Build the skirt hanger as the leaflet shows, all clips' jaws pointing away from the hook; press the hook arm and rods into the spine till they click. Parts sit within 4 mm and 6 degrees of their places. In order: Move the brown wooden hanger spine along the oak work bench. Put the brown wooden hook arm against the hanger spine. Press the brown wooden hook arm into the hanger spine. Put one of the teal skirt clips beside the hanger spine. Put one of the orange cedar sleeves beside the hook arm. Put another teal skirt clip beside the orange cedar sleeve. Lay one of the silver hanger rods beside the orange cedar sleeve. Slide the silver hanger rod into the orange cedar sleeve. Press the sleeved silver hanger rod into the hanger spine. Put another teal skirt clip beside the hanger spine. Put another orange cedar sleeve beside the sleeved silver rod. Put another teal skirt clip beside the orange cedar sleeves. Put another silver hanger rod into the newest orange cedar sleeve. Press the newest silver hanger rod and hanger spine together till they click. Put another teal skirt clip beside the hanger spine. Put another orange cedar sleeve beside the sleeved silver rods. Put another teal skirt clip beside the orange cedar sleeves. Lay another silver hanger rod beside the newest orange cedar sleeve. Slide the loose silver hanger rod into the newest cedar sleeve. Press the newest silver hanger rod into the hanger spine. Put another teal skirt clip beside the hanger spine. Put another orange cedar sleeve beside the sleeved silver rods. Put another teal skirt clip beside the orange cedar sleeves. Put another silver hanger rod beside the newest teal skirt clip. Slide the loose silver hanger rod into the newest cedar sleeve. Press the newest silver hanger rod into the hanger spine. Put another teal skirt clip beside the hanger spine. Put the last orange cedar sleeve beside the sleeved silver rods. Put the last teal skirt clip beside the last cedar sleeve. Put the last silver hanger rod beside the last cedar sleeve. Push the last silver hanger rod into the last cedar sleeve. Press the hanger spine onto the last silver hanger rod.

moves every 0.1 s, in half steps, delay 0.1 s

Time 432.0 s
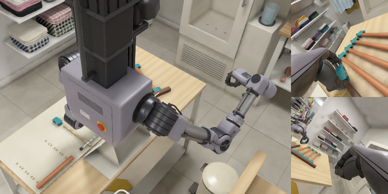C547 R616772536474587542455450574000t515541624i521551625m505549625r488541560l473539555e589773448 L466838595498600505518505402046t515484624i523422625m505422625r488458558l472461552e431805499

L556500532499534498500
L536498521500522500500
hold
L499502498
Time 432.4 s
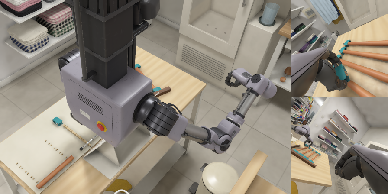C547 R616772536474587543455450574000t515541624i521551625m505549625r488541560l473539555e589773448 L478837602499600505495505400046t515484624i523422625m505422625r488458558l472461552e437805505

L497502499501500497500
hold
hold
L538500507500514500500
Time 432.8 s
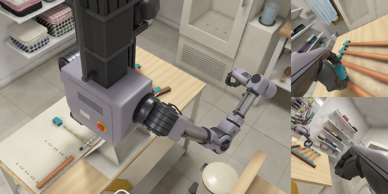C547 R616772536473587542455450574000t515541624i521551625m505549625r488541560l473539555e589773448 L478838602500600506494506400046t515484624i523422625m505422625r488458558l472461552e437805505

L574500513500530500500
L592498516500536500500
L588500516500536500500
L586500517501536497500
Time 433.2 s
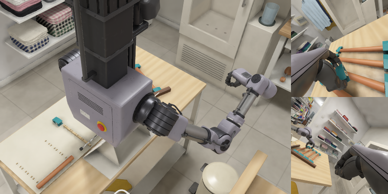C547 R617772536474587542455450574000t515541624i521551625m505549625r488541560l473539555e589773448 L491838604501600505477505403046t515484624i523422625m505422625r488458558l472461552e445804508

L585498515501536497500
L585498515502536499500
L585500515501534497500
L585500515499534498500
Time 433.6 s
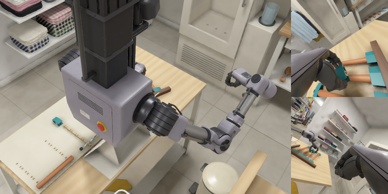C547 R616772536474587542455450574000t515541624i521551625m505549625r488541560l473539555e589773448 L513838609503600506448506415046t515484624i523422625m505422625r488458558l472461552e460800517

L586498517501536497500
L586498517501536497500
L585502515501534497500
L585508515501534497500
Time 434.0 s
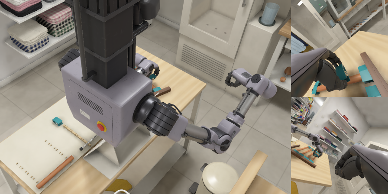C547 R616772536474587542455450574000t515541624i521551625m505549625r488541560l473539555e589773448 L529838612505600505429507430046t515484624i523422625m505422625r488458558l472461552e468795524

L576522514500532500500
L548548509500520500500
L519566505501508497500
L502548499
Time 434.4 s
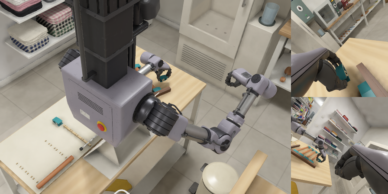C547 R617772536474587543455450574000t515541624i521551625m505549625r488541560l473539555e589773448 L546845615506600503415507447046t515484624i523422625m505422625r488458558l472461552e478785536

L497518499500500500500
hold
L498502501
hold
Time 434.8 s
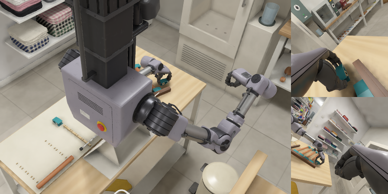C547 R616772536474587542455450574000t515541624i521551625m505549625r488541560l473539555e589773448 L546849615507600504415508448046t515484624i523422625m505422625r488458558l472461552e478785537

hold
hold
L498510501501500497500
L497520499502502495500
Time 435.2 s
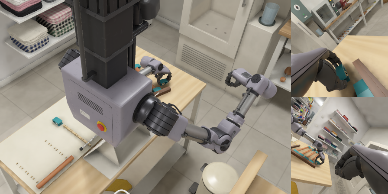C547 R616772536473587542455450574000t515541624i521551625m505549625r488541560l473539555e589773448 L546849615507600504415508448046t515484624i523422625m505422625r488458558l472461552e478785537

L499522498
L499516498
hold
hold
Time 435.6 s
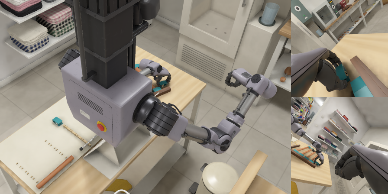C547 R616772536474587542455450574000t515541624i521551625m505549625r488541560l473539555e589773448 L546853615509599505415510449046t515484624i523422626m505422625r488458558l472461552e478785537

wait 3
Lt500497500i500502500m500502500
Lt500501500i500501500m500501500
Li500499500m500499500
Lt500501500
Lt500501500i500499500m500499500
Lt500502500i500499500m500498500
Lt500506500i500495500m500496500
Lt500507500m500496500
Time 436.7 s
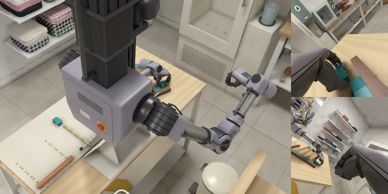C547 R616772536474587542455450574000t515541624i521551625m505549625r488541560l473539555e589773448 L546853615509599504415510449049t515485624i523420626m505420625r488458558l472461552e478785537

Lt500507500i500497500
Lt500506500m500499500
L499488498t500505500
L497462497
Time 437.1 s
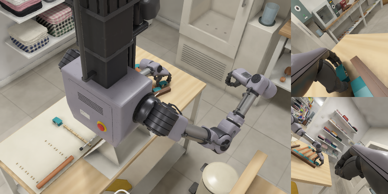C547 R616772536474587542455450574000t515541624i521551625m505549625r488541560l473539555e589773448 L546853615509600504415510449059t515490624i524417626m505417625r488458558l472461552e477785537

L489438494500498500500t500499500r500501503l500501503
L475426489500494500500r500501505l500501505
L453440477498486501500t500497500r500501506
L429472463496478502500r500501505l500501504
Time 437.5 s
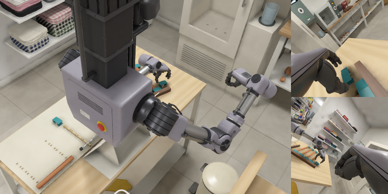C547 R616772536473587542455450574000t515541624i521551625m505549625r488541560l473539555e589773448 L543841613509599505416510447060t515492624i524417626m505417625r489459560l473462555e474789532

L415496457496474502500
L409500453498472501500r500500502l500500502
L410500454498470501500r500500501l500500501
L410502454496470502500
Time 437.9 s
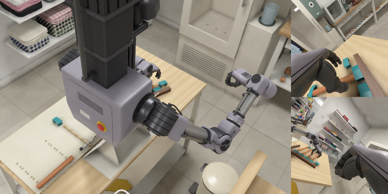C547 R616772536473587542455450574000t515541624i521551625m505549625r488541560l473539555e589773448 L526837604508600505427509432058t515490624i524417626m505417625r489460565l473463559e464799517

L410502454496472502500
L410502454499472503500
L411502456499472503500
L410502454496472502500
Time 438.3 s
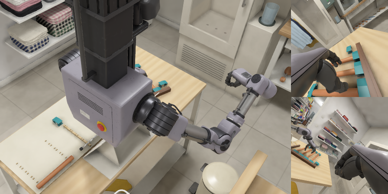C547 R616772536473587542455450574000t515541624i521551625m505549625r488541560l473539555e589773448 L504837592506600505446507416058t515490624i524417626m505417625r489460566l473462559e448804498

L410502454496472502500
L413500455496472502500
L414500455499472503500
L413502455499472503500
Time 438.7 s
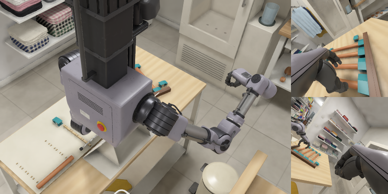C547 R616772536473587542455450574000t515541624i521551625m505549625r488541560l473539555e589773448 L486837583505600504463505407058t515490624i524417626m505417625r489460566l473462559e438805489

L410502454496472502500
L411500456496472502500
L411500456499472503500
L412502454499472503500
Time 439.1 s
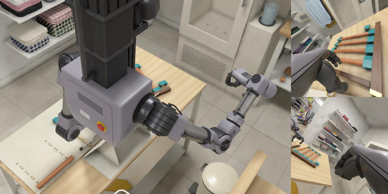C547 R616772536473587542455450574000t515541624i521551625m505549625r488541560l473539555e589773448 L467837573503600503484504401058t515490624i524417626m505417625r489460566l473462559e423801477

L412502454496472502500
L413500455496472502500
L433500466498480501500
L469500485
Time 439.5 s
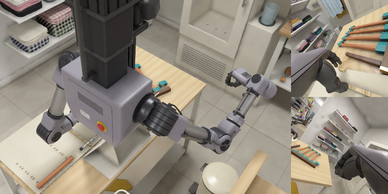C547 R616772536473587542455450574000t515541624i521551625m505549625r488541560l473539555e589773448 L447837563502600502506502400058t515490624i524417626m505417625r489460566l473462559e404792468

L497500499501498502500
hold
L502502499
hold
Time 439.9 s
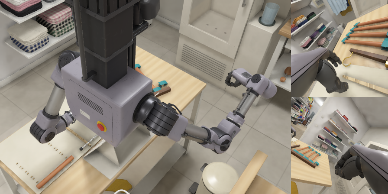C547 R617772536474587542455450574000t515541624i521551625m505549625r488541560l473539555e589773448 L443837561501600502510502400058t515490624i524417626m505417625r489460566l473462559e401790466

B498499503
B493495513
B486489527
B479482542
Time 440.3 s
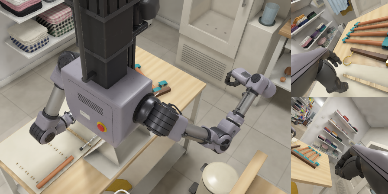C547 R615772537473587542453450573000t515541624i521551625m505549625r488541560l473539555e589773449 L442837559501600502511502401058t515490624i524417626m505417625r489460566l473462559e400790464

B473477554
B468473562
B466470567
B464468572
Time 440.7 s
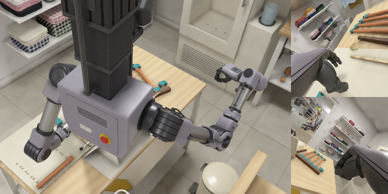C547 R599772544466587536441450563000t515541624i521551625m505549625r488541560l473539555e590773453 L425837534501600502529502404058t515490624i524417626m505417625r489460566l473462559e402790429

B464468572
B466470568
B470473561
B473477554
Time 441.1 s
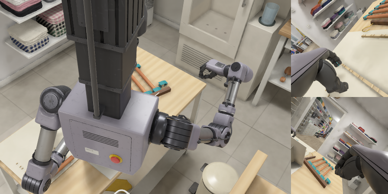C547 R580772548459587528429450549000t515541624i521551625m505549625r488541560l473539555e590773457 L412838501500600502548502413058t515490624i524417626m505417625r489460566l473462559e412790394

B479482542
B486488528
B492494515
hold
